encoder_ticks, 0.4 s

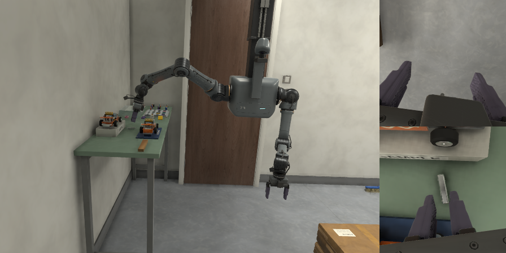R joints 134 41 88 89 54 18 22, 125 -819 921, 7 -25 -97, -96 -27 0, 23. L joints 6 -2 -18 88 -3 -94 21, 450 107 583, 0 0 -100, 0 -100 0, 94. Torso joints 285. Base. Camera 1813 -384 1325, -97 -3 -25, -4 100 5
3567,2515,3053,3057,2658,2253,2303,23,2119,2022,1845,3046,2016,974,2285,94,285,0,0,2048

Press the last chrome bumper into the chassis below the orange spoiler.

3550,2537,3081,3044,2640,2239,2304,23,2119,2022,1844,3047,2016,974,2285,94,285,0,0,2048
